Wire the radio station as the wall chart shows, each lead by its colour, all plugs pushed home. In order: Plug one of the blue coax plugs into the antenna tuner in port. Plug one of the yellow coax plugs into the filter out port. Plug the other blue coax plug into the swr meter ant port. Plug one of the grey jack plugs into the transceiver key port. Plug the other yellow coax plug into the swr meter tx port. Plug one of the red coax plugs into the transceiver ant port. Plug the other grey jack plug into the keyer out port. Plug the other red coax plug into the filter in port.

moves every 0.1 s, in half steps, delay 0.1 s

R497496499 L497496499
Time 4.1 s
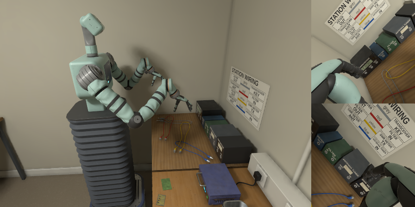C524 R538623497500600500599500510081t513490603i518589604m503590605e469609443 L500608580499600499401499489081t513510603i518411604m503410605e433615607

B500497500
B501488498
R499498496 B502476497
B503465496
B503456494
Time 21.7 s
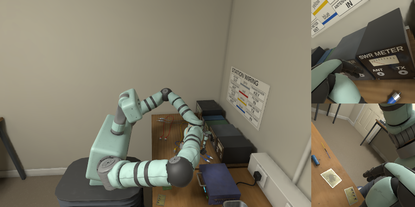C524 R523660401507598484407500463081t513490603i518589604m503590605e515605354 L578675476512599487427500432081t513510603i520411604m506410605e512605521

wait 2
L498514501t500498501i500505501m500503500
L498530501t500492501i500511501m500508500
L501548502t500488501i500514501m500512500
L501560502t500489501i500512500m500512500
L500554500t500491500i500511500m500512500
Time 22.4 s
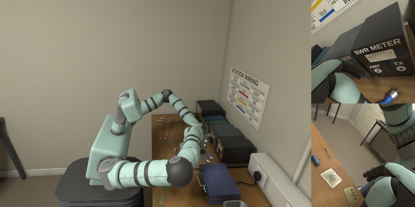C524 R523660401507598484407500463081t513490603i518589604m503590605e515605354 L579684476511599487427500432068t513503604i520424606m506420605e515611520

L498538501t500495499i500511500m500512500
L498518501t500497498i500511500m500512500
L498504501t500492499i500505500m500511500
Lt500489500i500505500m500505500
Lt500488500m500504500
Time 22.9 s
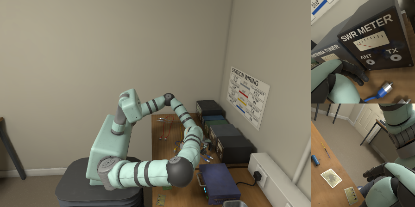C524 R523660401507598484407500463081t513490603i518589604m503590605e515605354 L579691476511599487427500432041t513491604i520438606m505438605e516614519

Lt500491499i500507499m500505499
Lt499500500i500501500m500502500
L498496501t499500500
Lt500499500
Lt500498500m500499500
hold
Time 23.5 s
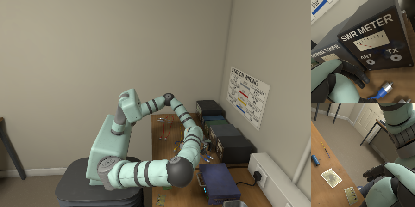C524 R523660401507598484407500463081t513490603i518589604m503590605e515605354 L579691476511599487427500432029t513482604i520441606m505441605e516614520

L500498500
hold
L501502497500498500500i500501500
L506508492t501489498i500506499m500505499
L508516487501496497500t500498500i500503500m500502500
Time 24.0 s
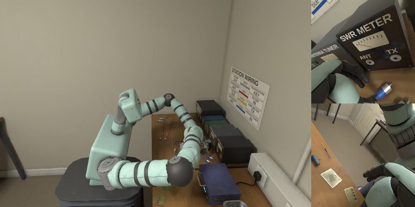C524 R523660401507598484407500463081t513490603i518589604m503590605e515605354 L580692475511599487427500431025t513479604i520442605m505441605e517615518

L511526484501494497500t501492499i500505499m500504499
L509528489t502480493i499511497m499510496
L503524495t500502500i500498500m500500501
L499516498t499508502
L498512501t499514504
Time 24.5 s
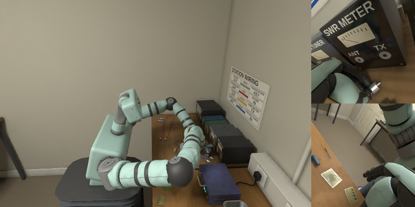C524 R523660401507598484407500463081t513490603i518589604m503590605e515605354 L582699473513598488429501429014t513473603i520446605m505445605e519620514

Lt499509502
L498502501t500502500
hold
Lt500498500m500497501
Lt500499500
Lt500495500i500504500m500503501
Lt500495500
Lt500495500i500504500
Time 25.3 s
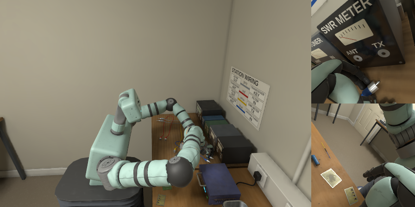C524 R523660401507598484407500463081t513490603i518589604m503590605e516606354 L582699473513598488429501429019t513476604i520445605m505446605e519621514

Lt500496500i500505500m500504500
Lt500496500m500504500
Lt500501500i501500500m500504500
Lt500499499i500501499m500499500
Lt501493498i499504499m500501500
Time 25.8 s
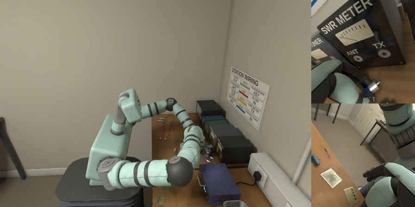C524 R523660401507598484407500463081t513490603i518589604m503590605e516606354 L583699473513598489429501429013t513474605i520448606m506449605e519621514

Lt501487496i499506498m500503498
Lt501486496i499507498m499505499
L496498499i499508498m499506498
L496490499
L496476501498498501500
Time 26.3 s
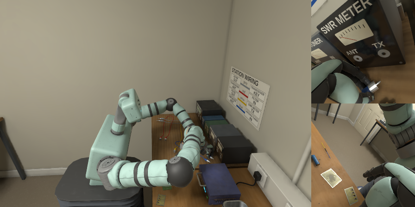C524 R523660401507598484407500463081t513490603i518589604m503590605e515606354 L582699473513598488429501429010t512471604i520449605m505449604e519620514

L496458501t502490497i499506498m500504499
L490446509500488500500t501492497i499505498m500503499
L482438523503470501500
L474444536503456501500t501491497
L467462547501450502500t502489497i499506498m500504498
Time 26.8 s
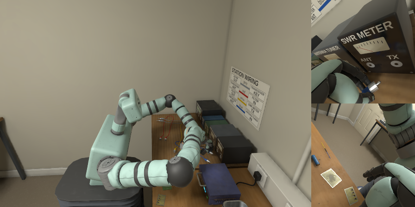C524 R523660401507598484407500463081t513490603i518589604m503590605e515605354 L580687476514599490441501419010t512472604i520449605m505449605e516611515

L465478554501450504500t502488497i499507498m500505498
L466492557501448504500t502487496
L475504559501448504500
L492518558501450504500t502488496
L510528543501458502500t502490497i498506498
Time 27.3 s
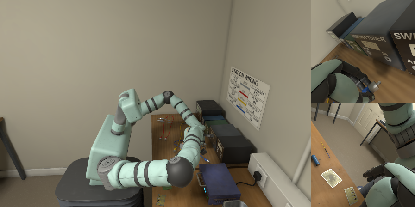C524 R523660401507598484407500463081t513490603i518589604m503590605e515606354 L573685491514599498485500401010t513471604i521449605m506449605e515610517

L523528520501470502500t501491497m500504498
L521518506503482501500t501490497
Lt502488496i499507497m499505498
Lt502490497i499507498m499504499
L496496501499500498500t501492497i500505498m500503499
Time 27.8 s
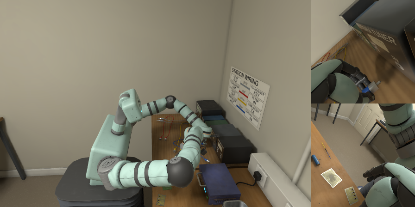C524 R523660401507598484407500463081t513490603i518589604m503590605e515605354 L577690496513599501505501400010t513472604i520449605m505449605e518615513

Lm500503499
hold
hold
L508498499
L519498500499498498500
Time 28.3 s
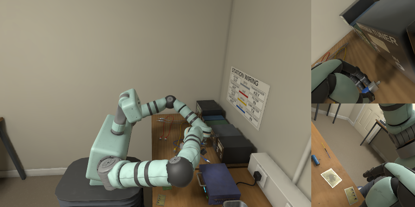C524 R523660401507598484407500463081t513490603i518589604m503590605e515606354 L577691496513599501505500400010t513472604i520449605m505449605e518616512

L532500500501496496500
L538502500501496496500
L534500500t502490497i499506498m500504498
L523498501t502489497m500505498
L515496501t502487496i498507498
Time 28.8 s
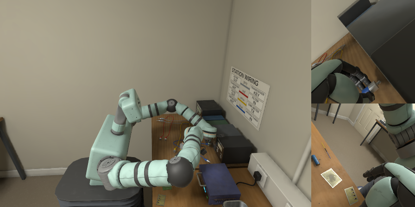C524 R523660401507598484407500463081t513490603i518589604m503590605e515606354 L586691496515599501508500400010t513472604i520449605m505449605e521621506

L511496501t501490497i498506498
L506496500t501492498i499505499m499503499
L503496501i499506498
Lt501490497i499507498m500504498
Lt502488497m500505498
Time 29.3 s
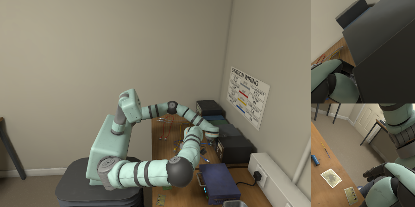C524 R523660401507598484407500463081t513490603i518589604m503590605e515606354 L589691496515599501508500400010t512472604i520449605m505449605e521622505

Lt502488496i499508498
hold
L500496500t502485495i499509497m500507497
L504498499t504476489i498514494m499511494
L506498500t505472486i497517493m499513493
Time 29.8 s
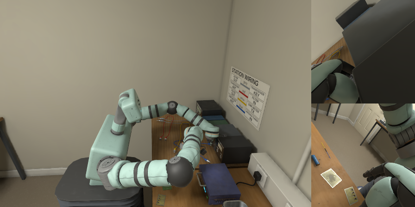C524 R523660401507598484407500463081t513490603i518589604m503590605e515606354 L589691496515599501508500400009t512471604i520449606m506449605e521623504

L508498499500500500500t505471486m499514493
L510498499i498517493
hold
L504498501
hold
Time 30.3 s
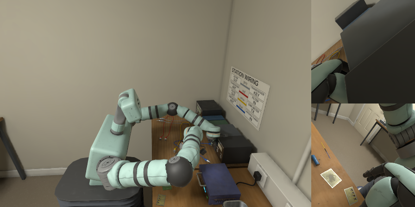C524 R523660402507598484407500463081t513490603i518589604m503590605e516606354 L590691496515599501508500400008t511470604i520449605m506449604e522624503

hold
L508496498
L512498498
L510496499
Lt506471485i497516493m499514493
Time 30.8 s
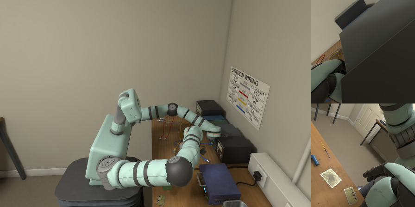C524 R523660402507598484407500463081t513490603i518589604m503590605e516606354 L591692496515599501508500400008t510470604i521449605m506449604e522625502

L499496498
L491496499
L491496499
hold
hold
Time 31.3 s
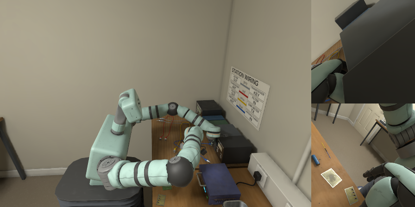C524 R523660401506598484407500463081t513490603i518589604m503590605e516606354 L590692496515599501508500400008t512470604i522449605m507449605e522624503

Lt503478490i496512495m498510495
L497494499t501492498i498504499m499504499
L497492499t500501500i501500500m500499500
L496486499t500501500i501499500
L493472498t500502499i501499499m501499499
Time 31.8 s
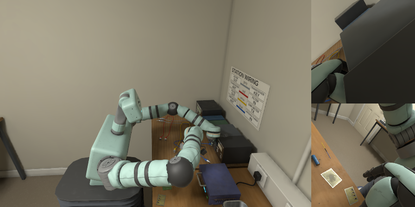C524 R523660401507598484407500463081t513490603i518589604m503590605e515606354 L590691496515599501508500400012t511472604i522447606m507448605e521623503

L487460500t500502500i500498500m500498500
L473450501500510500500t500506500i500495500m500494500
L458448501500524500500t501508500i499493500m499493500
L446462501500538500500t501507501i498495500
L437482500500552500500
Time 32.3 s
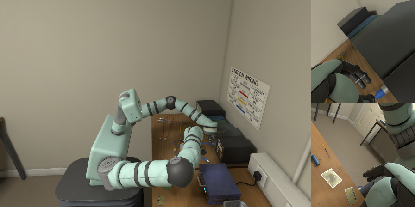C524 R523660401506599484407500463081t513490603i518589604m503590605e515606354 L584680496516599500495500400023t512478604i522442605m506442605e516610514

L436494498499558503500m499499501
L438496497499558503500
L442498498500558500500
L446498497500558500500
L449498498499558503500
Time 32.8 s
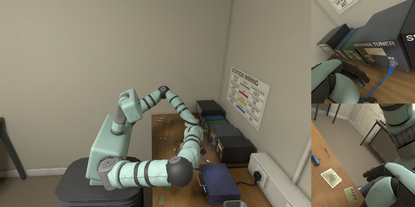C524 R523660401506599484407500463081t513490603i518589604m503590605e515606354 L568679495514599492444501417028t512481605i520441606m505440606e504603533

L451496497499558503500
L451496497498558501500
L451498497498558501500
L449500498498558501500
L449504498498558501500
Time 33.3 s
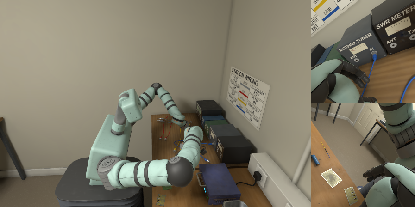C524 R523660402507598484407500463081t513490603i518589604m503590605e515606354 L553679494506599484407500464028t512481605i520441606m505440606e491605550

L449508498500558500500
L449514498500558500500
L451526497499556503500
L455534498499554503500
L466536499498544501500
